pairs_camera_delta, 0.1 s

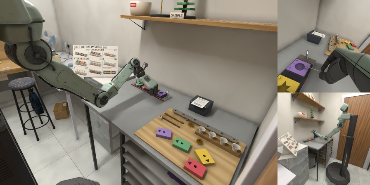R 109 9 1107, 21 74 64, 65 38 -66, 0, tips 19 43 149, 22 69 150, 8 53 80, -13 50 71. Base. Camera 594, 3 -88 -48

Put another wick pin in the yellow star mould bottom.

position x=-11 y=-26 z=+45 rotation rx=+0.1 ry=+0.1 rz=+0.3 thumb thumb_x=+1 thumb_y=+6 thumb_z=-2 index index_x=+1 index_y=-5 index_z=-2 middle middle_x=+0 middle_y=+0 middle_z=+1 ring ring_x=+0 ring_y=+0 ring_z=+1 | base forward=+0 left=+0 turn_left=+0.0
